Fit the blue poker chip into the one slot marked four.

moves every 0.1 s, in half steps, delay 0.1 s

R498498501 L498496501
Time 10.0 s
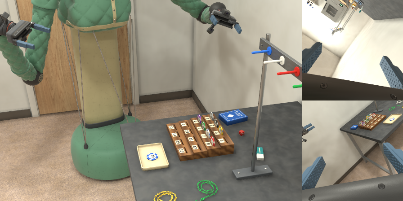C528 R386620621593521469464526410110e332704720 L584625653505507400592538508110e582658828

R503502495 L496498499500500502500
R512506486501502502495 L493498494501498506493
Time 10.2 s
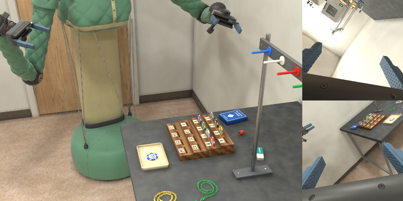C528 R386620621593521469464526410110e332704720 L584625653505507400592538508110e582658828

R530512468504506507500 L489498485503498513500
R549520450507508512491 L485498476503496521494
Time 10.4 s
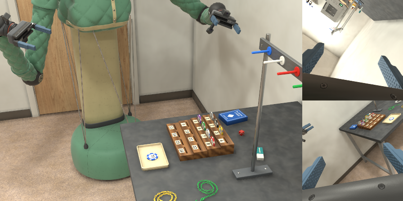C528 R390622618592523468462526411105e332703718 L583626651506508401590542509103e580660825

R563526435508510516500e511494437 L483502469503494530500
R573530427508510518496e518492426 L478504464506494534493
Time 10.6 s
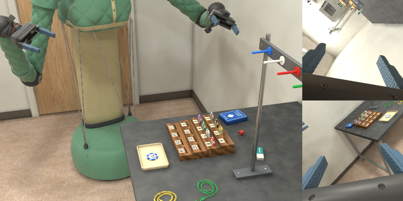C528 R396625611589529466458527413101e333703712 L582626648507510401585551511097e577666820

R576532424508512518500e523490421 L478502462506494536500
R576532424510512519496e525488422 L476500461506492536494
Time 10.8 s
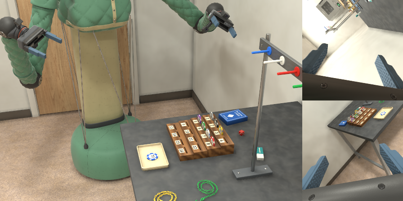C528 R405628603586536464453527416097e335702704 L580627644508513401578561514090e574672812

R576530424510512519500e532486419 L476502461506492536500
R576530424508512518496e536484418 L476500461506492536493
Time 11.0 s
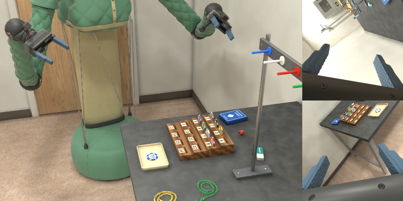C528 R413632595582543462448527419093e338700696 L578627640509517402568571518084e569679804

R576532426508512518500e542484420 L476502461504492536500
R576530426510512519496e546482421 L476502461504492534494
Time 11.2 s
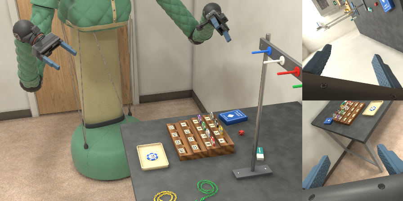C528 R421636587577550460443525422089e342699688 L575628636509519402558579521077e565684796

R576528424510512519500e552478420 L478500462506492534500
R576530424510512519495e556476423 L476502463506492536493
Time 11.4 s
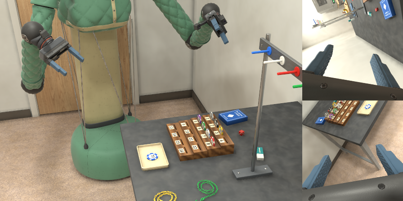C528 R429639579572556459439524425085e347697680 L573629631509523403547585524071e560688788

R576532424510512519500e560474424 L476502463506490536500
R576530426508514518495e561472426 L476502461504490536494
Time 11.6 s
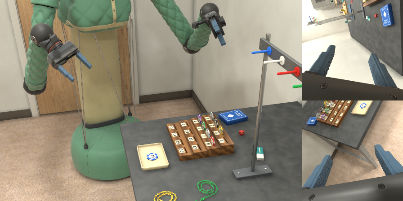C528 R435642573568561459435523428080e350695676 L571629628509525404538589526064e558690784

R576528426508512518500e565468427 L478502462504490536500
R576528426510512519495e569464428 L478502462506490536493
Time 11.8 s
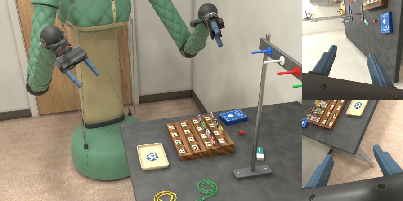C528 R444646563560568458430521432075e359691665 L569630623509528405522593530058e550694772

R576528424510512519500e570460431 L476500461506488534500
R578530426508512518495e546448421 L476502463506488534494
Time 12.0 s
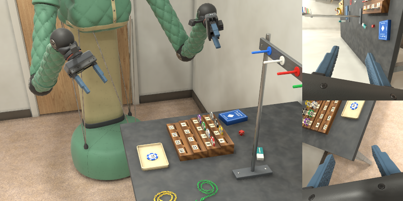C528 R450648557555572458426519435070e362689661 L567630620509531405512594532051e547695768

R577528428508512518500e511428404 L478502464504488534500
R573526427508512518495e506416401 L478500464504488534493
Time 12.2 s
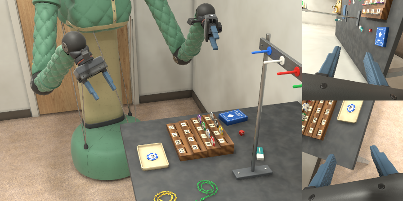C528 R461653547547578459422515440065e367680648 L565631615509535407495594534045e539698756

R571526427508512516500e516408401 L476502463504488534500
R573528427510512517500e535408408 L476502463506488534494
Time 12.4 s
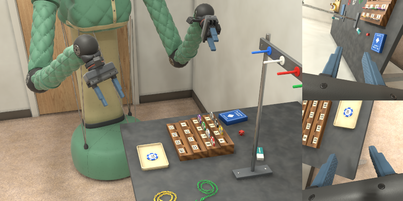C528 R469656539540582460418512443060e368671638 L562631611509537408482592535038e533698749

R574528425510512519500e543398408 L478502462506488534500
R575528428508510516494e561400418 L478500462504488534493
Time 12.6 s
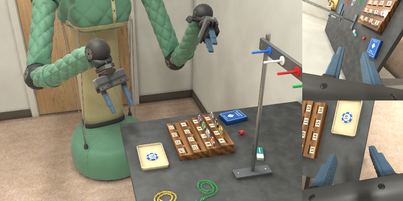C528 R477660531532586461415508447060e372661629 L560632607508540409469588536032e528698742

R571534429508510516500e576406434 L478504464504488534500
R570544431507510514497e587408445 L478502464506486534495
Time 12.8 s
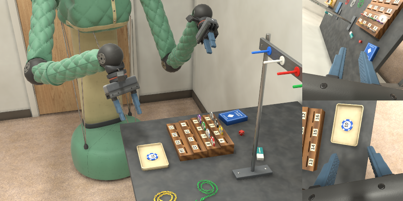C528 R484664523526589463413505450054e378652622 L558633602506543410457583536025e522698735

R559552436505508512500e590424462 L481502467506486532500
R546560447504506509500e587446480 L481500469506488528500
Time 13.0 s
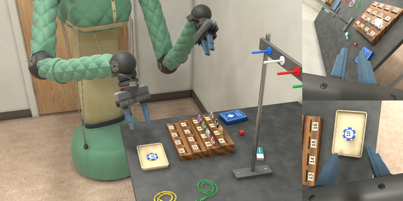C528 R489668517521591464412502453051e382647619 L556633599506545411448577536020e519697732

R532558462e570466490 L483500475503490523500
R515540479e546480497 L489498485503494515500
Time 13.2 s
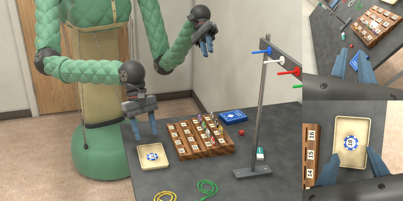C528 R494676511517592465411500455051e392640616 L554634595505548412438570535020e512696724

R506522493 L493496494502496509500
R500508500 L496494499501498502497
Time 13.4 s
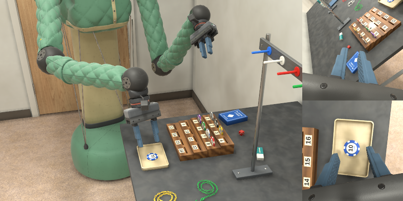C528 R495679510518592465411500454051e393640616 L553634594504548413435567534020e511695723

L498498501500500500497
R500496502 L500498502498500500497
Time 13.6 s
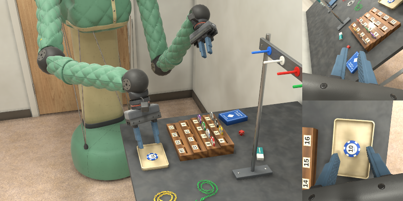C528 R495680510518592465411500454051e393640617 L553634594504549413434567534020e511695722

L501498502500500500497
hold
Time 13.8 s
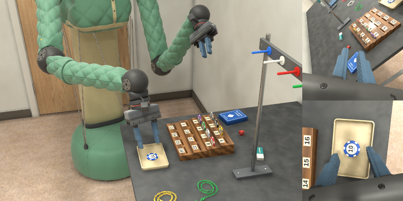C528 R495680510518592465411500454051e393640617 L553634594504548413434567534017e511695723

hold
hold
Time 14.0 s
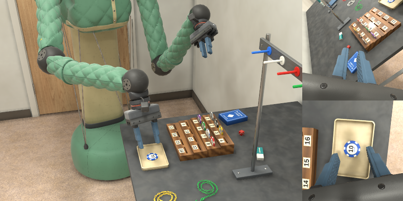C528 R495680510518592465411500455051e393640617 L553634594504549413434567534017e511695722

R500496502
hold
L499496504
hold
L499496504
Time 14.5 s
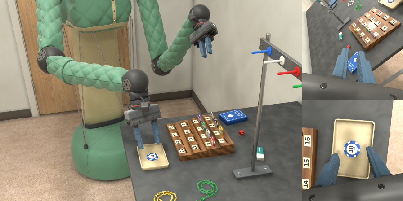C528 R495680510518592465411500454051e394640617 L553634595504549413434567534017e511695722

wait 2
R502508499
R506520493
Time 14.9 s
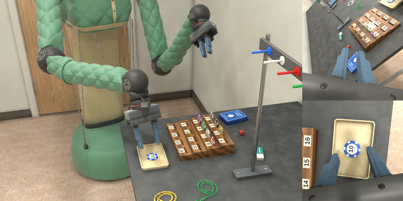C528 R495680510518592465411500454051e394640617 L553634595504549413434567534017e511695723

R511534490 L500496502
R511538488
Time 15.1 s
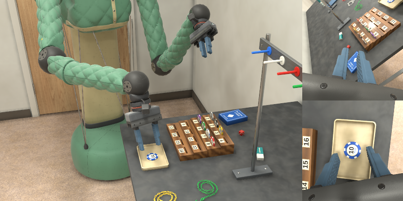C528 R496682509518592465411500454051e395640617 L553634595504549413434567534017e511695723

R510532492
R503518495
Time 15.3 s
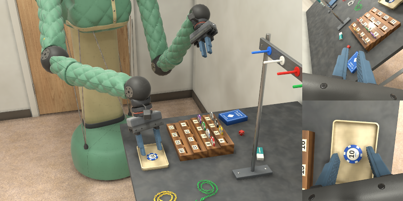C528 R497688507518592465411500454051e399640617 L553634595504549413434567534017e511695722

R500504500
R500498502
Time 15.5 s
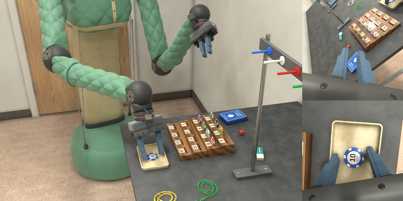C528 R498689506518592465411500454051e399639617 L553634594504549413434567534017e511695722

R500496502
hold
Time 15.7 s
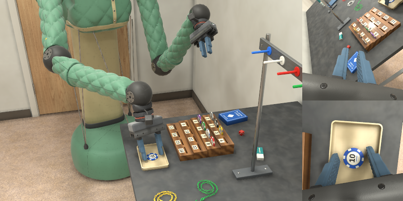C528 R498690506518592465411500454051e399640617 L553633595504549413434567534017e511695722

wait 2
R499494504
R499492504
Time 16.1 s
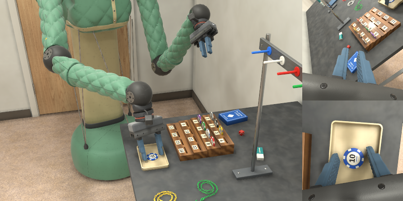C528 R498689506518592465411500454051e399640617 L553634595504549413434567534017e511695722

hold
hold
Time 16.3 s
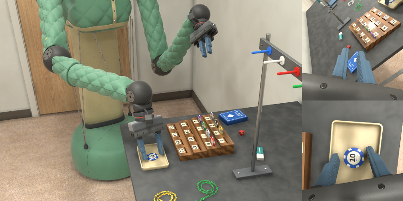C528 R498689506518592465411500454051e399640617 L553633595504549413434567534017e511695722

hold
R498498501
hold
R498498501
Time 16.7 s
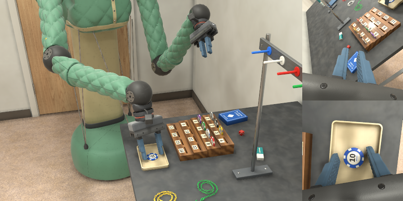C528 R497689506518592465411500454051e399640617 L553633595504549413434567534017e511695722

hold
hold
R500496502
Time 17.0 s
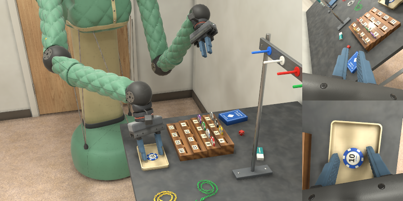C528 R497689506518592465411500455051e399640617 L553633595504549413434567534017e511695722

R500496502500500500460
R500496502500500500460
R500496502500500500460
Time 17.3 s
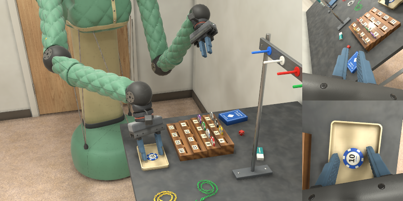C528 R497689506518592465411500455038e399639617 L553633595504549413434567534017e511695722

R500496502500500500462
hold
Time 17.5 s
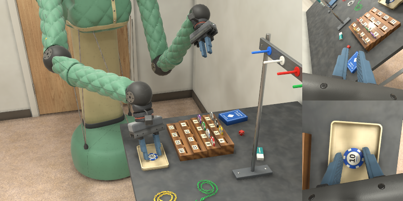C528 R497689506518592465411500454038e399639617 L553633595504549413434567534017e511695722

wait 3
R499482504 L495498497499498504500
R499466504500502498500 L492498490502494511500
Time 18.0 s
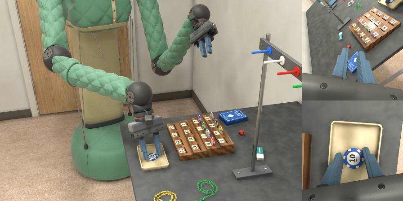C528 R498689506518592465411500455038e399639617 L553634594504549413434567534017e510695722

R498454501510508494500 L487500478502488517500e462488460
R496454501519516488500 L484500471505482522500
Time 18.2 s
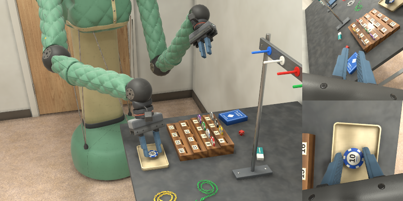C528 R497685506519592467410502457038e399638616 L552634592505550413429562532017e507694719

R499452504524520485500 L480502464506478526500
R504456509527522484500 L480500462506476528500
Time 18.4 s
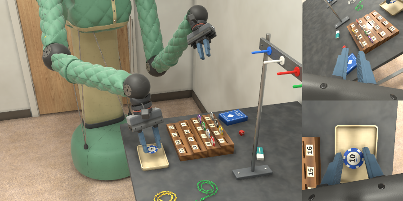C528 R497680506522594473407511464038e400636615 L550634588506552415421555528017e501693714

R516456518529524482500 L479504460506476532500
R524464528529524482500 L480502462507476531500e470474454
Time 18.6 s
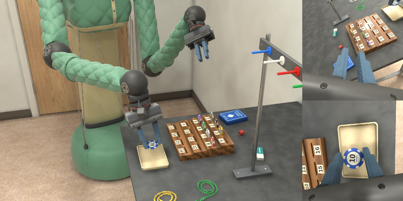C528 R499676507526595481406520473038e402634615 L548635584508555417413545522017e495690709

R531470534527524484500 L479502460507476531500e491476461
R532474537527524484500 L480504462507476531500e510478469
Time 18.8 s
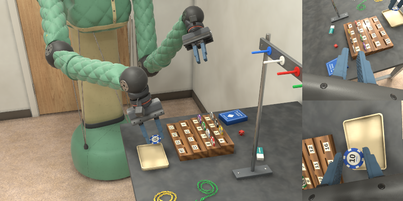C528 R502673511530595488405528484038e404633615 L546636580509558419407534515017e493688705

R536474538529524482500 L481502460505476532500e510478467
R536474538529522482500 L479504460505476532500e494474464
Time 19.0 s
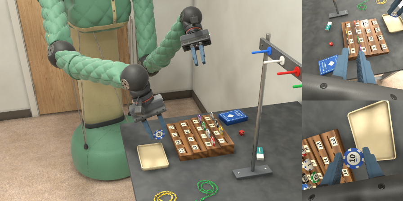C528 R505671514536593495407535496038e407634616 L543636575509561421403523507017e494686702

R534474537527522482500 L478502462506476532500e500474465
R534472537527524482500 L476500461507478531500e505472464
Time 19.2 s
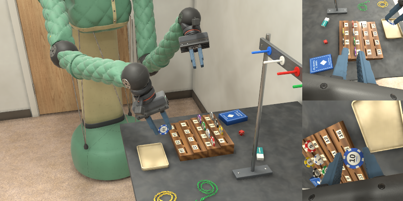C528 R509668517541591501409541507038e409634617 L541637571508563423401511499017e493684699

R536472538527524482500 L478504462507478531500e518476469
R537472536527522482500 L478502462505476530500e512474468
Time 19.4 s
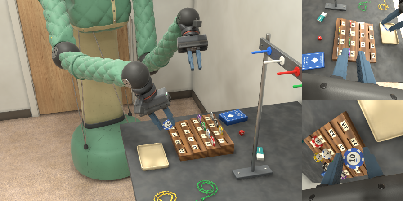C528 R513666521547588505413546519038e410636618 L538638566507566426400501491017e494681696

R535474535529524482500 L480502462505476532500e520474470
R537472536529524482500 L476500461505478532500e512470468
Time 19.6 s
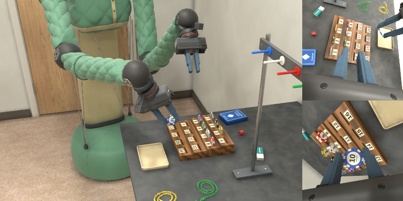C528 R516663524554584510418549531038e412638620 L536638562506569427402490482017e495679693

R535470535527522484500 L478504462507478531500e518470469
R535470535527522484500 L476502461507476531500e512468466
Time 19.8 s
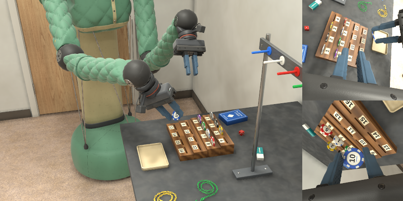C528 R520661528560579513424550543038e414640622 L534639558504571430406479474017e496676690

R533474533527522484500 L479504460507476531500e520470470
R532476530525520483500e533510518 L478506456505478530500e510468467
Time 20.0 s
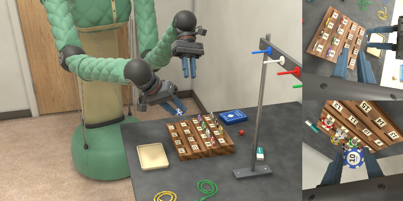C528 R524658531565574516431549553038e415643624 L531640553502573432411470465017e497674687

R521480522517514488500e527504515 L484522449504482526500e497468468
R515488516510510492500 L483540442504486519500e506474475
